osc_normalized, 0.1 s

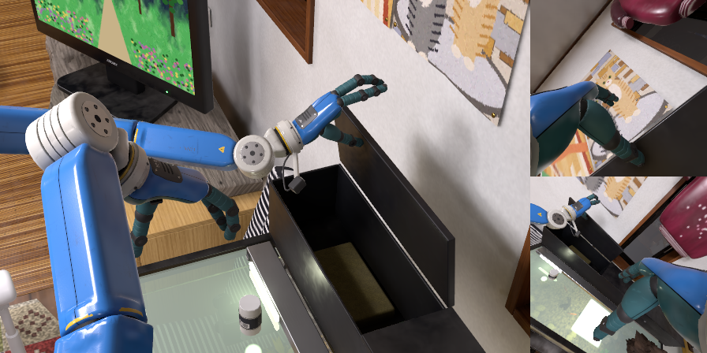R 447 -153 498, 0 0 -100, 100 0 0, 96, tips 15 -12 123, 21 106 124, 4 106 125. L 870 150 385, 96 0 -26, -26 0 -96, 96, tips 15 14 122, 21 -106 124, 4 -106 125. Camera 323 -806 1135, 26 73 -63, 94 -35 -1

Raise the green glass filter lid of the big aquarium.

[0.000, 0.000, 0.000, 0.000, 0.000, 0.000, -1.00, 0.000, 0.000, 0.000, 0.000, 0.000, 0.000, 0.000, 0.000, 0.000, 0.000, 0.000, 0.000, 0.000, 0.000, 0.000, -0.86, 0.000, 0.000, 0.000, 0.000, 0.000, 0.000, 0.000, 0.000, 0.000]
